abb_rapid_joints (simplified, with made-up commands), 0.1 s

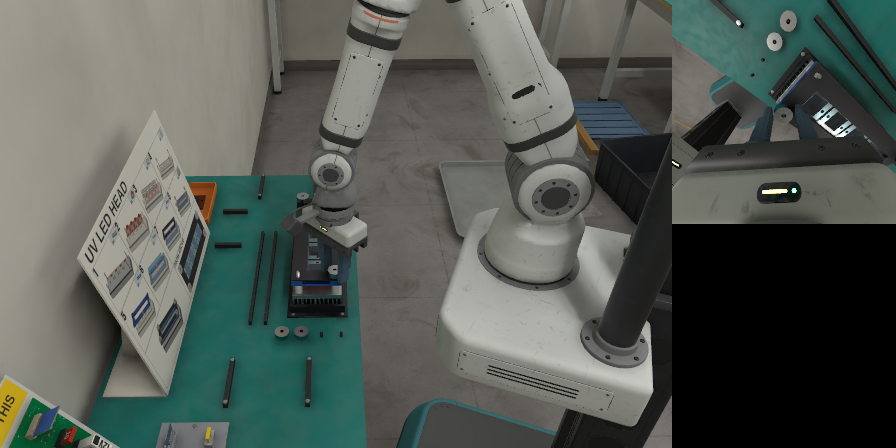R joints -16 23 142 1 16 129, 373 89 896, 0 0 -100, 91 -40 0, 32. Torso joints 541. Base. Camera 86 811 1600, 29 -74 -61, -93 -36 -1
MoveAbsJ [-15.8,22.7,141.7,0.6,15.7,129.1], v10, fine, tool0;
g_MoveTo 31.7;
Set_torso [540.8];
Set_base [0.0,0.0,0.0];

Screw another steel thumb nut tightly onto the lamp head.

MoveAbsJ [-15.8,22.7,141.6,0.4,15.7,100.2], v10, fine, tool0;
g_MoveTo 33.1;
